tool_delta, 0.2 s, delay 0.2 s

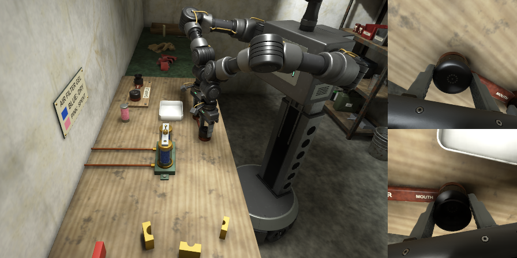R 67 661 1069, 0 100 0, -47 0 88, 53. L 99 661 901, 0 100 0, -47 0 88, 59. Base. Camera 707, 4 59 81, 100 -7 0

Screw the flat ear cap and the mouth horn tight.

R499500500500500613495 L501500500500500613495 B500500500
